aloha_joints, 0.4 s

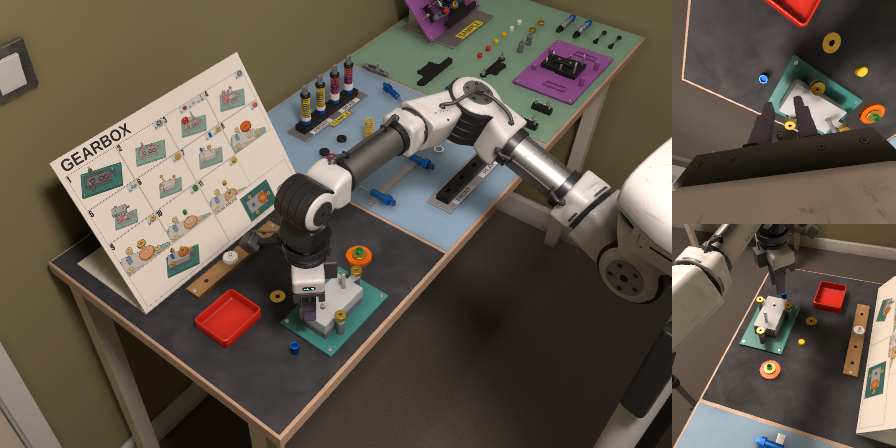R joints -2 108 -86 96 108 -92 44, 555 408 85, 0 0 -100, 82 -57 0, 28. Torso joints 513. Camera -7 815 952, 55 -45 -70, -64 -77 0
[-0.037, 1.880, -1.494, 1.680, 1.885, -1.610, 0.769, 0.25, 0.513]

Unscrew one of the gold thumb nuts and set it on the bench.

[0.158, 1.941, -1.395, 1.784, 1.973, -1.659, 1.647, 0.25, 0.513]
